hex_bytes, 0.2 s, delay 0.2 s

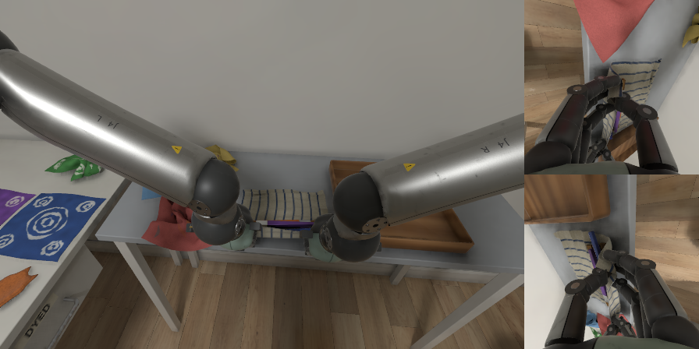R 130 509 356, -1 83 55, -12 55 -83, 0, tips 0 -5 145, 23 -3 144, 0 11 149, -23 -3 145. L -43 505 378, 11 83 54, 4 -55 84, 0, tips 0 4 145, 23 3 144, 0 -12 149, -23 3 145. Base. Camera 550, 0 65 76, 100 0 0

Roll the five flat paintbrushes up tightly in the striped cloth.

7F47A57F173A81A805FFF8008008008008008008008008008008008007F38707F08B2817810FEE800800800800800800800800800800800800800800800
